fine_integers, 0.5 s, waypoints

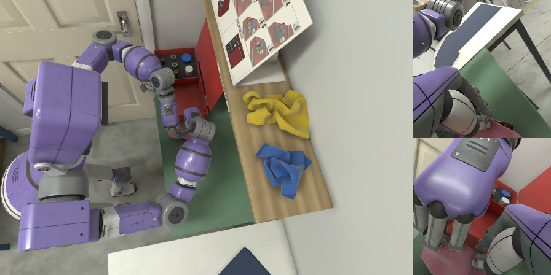R 451 172 139, -7 1 -100, -2 100 1, 0, tips 18 39 124, 21 53 126, 2 50 124, -12 47 122. L 380 170 139, 14 -2 -99, -2 100 -2, 0, tips 15 -42 124, 23 -52 125, 6 -51 126, -13 -48 123. Base. Camera 364 -247 1113, 15 34 -93, 98 -15 11
45102,17163,13888,309,-30691,-208,0,1797,3862,12406,2147,5262,12630,161,5015,12429,-1220,4680,12166,37975,17042,13925,-341,30009,-289,0,1489,-4165,12391,2272,-5217,12472,576,-5110,12583,-1308,-4815,12263,0,0,0

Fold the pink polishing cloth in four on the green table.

44630,19651,13906,302,-30721,-245,0,2119,7762,10208,1824,2530,11196,460,4029,11860,-1225,4709,12180,37500,19502,13928,-372,30027,-265,0,2104,-7877,10142,1917,-3173,11388,492,-3770,11853,-1272,-4671,12197,2,-4,-1
